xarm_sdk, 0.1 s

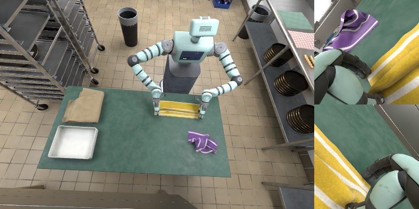R 555 -294 14, 5 0 -100, 100 0 5, 49, tips 13 7 104, 18 69 105, 4 68 105. L 582 80 15, 5 0 -100, -100 7 -5, 40, tips 13 -14 104, 18 -66 106, 3 -68 106. Base. Camera 1022 -376 1147, -43 7 -90, 2 100 7
right.set_servo_cartesian([554.6, -294.3, 14.5, 177.1, 0.0, 89.8])
right.set_gripper_position(515)
right.move_thumb(12.8, 7.3, 103.7)
right.move_index(17.9, 69.1, 105.1)
right.move_middle(3.6, 68.3, 105.1)
left.set_servo_cartesian([582.1, 79.6, 15.3, -177.0, 0.0, -94.2])
left.set_gripper_position(426)
left.move_thumb(12.9, -14.1, 104.4)
left.move_index(17.6, -66.2, 105.6)
left.move_middle(3.3, -67.9, 105.5)
base.move(0.0, 0.0, 0.0)

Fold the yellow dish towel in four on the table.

right.set_servo_cartesian([556.1, -294.2, 13.8, 176.8, 0.0, 89.8])
right.set_gripper_position(462)
right.move_thumb(12.8, 12.7, 104.2)
right.move_index(17.9, 69.4, 105.2)
right.move_middle(3.7, 68.4, 104.9)
left.set_servo_cartesian([582.8, 79.0, 15.6, -176.9, 0.0, -94.2])
left.set_gripper_position(506)
left.move_thumb(12.4, -7.9, 104.3)
left.move_index(17.8, -68.1, 105.8)
left.move_middle(3.3, -69.1, 105.7)
base.move(0.1, -0.1, 0.0)
